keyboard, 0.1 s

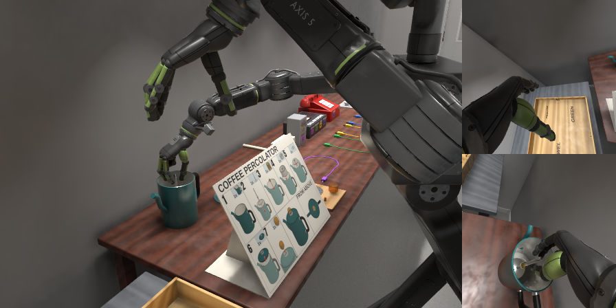R -190 508 1047, 0 100 -1, -90 -1 -43, 19, tips 14 29 125, 24 61 126, 6 64 125, -10 41 60, -22 40 54. L -64 158 569, 0 100 0, 100 0 -6, 96, tips 15 12 123, 21 -106 124, 4 -106 125, -13 -107 122, -28 -104 102. Base. Camera 1441, -1 38 92, 100 3 0

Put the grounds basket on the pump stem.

R> d2 r13 w2 z5
